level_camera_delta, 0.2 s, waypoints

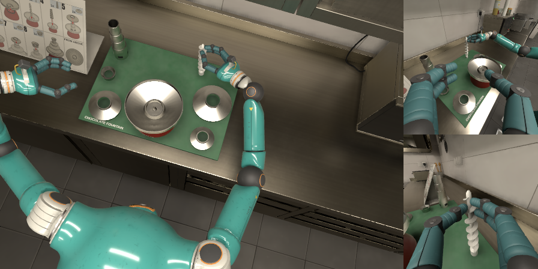R 99 1054 684, -69 9 72, 72 0 69, 7, tips 0 -14 146, 12 7 147, -12 14 147. L -327 916 490, 87 35 35, 37 0 -93, 50, tips 0 34 146, 12 -33 146, -12 -33 146. Base. Camera 2090, 7 94 33, 100 -8 0

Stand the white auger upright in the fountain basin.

R500500500500500500493t500504500i500497500m500497500 L500500500500500500501t500500500i500500500m500501500
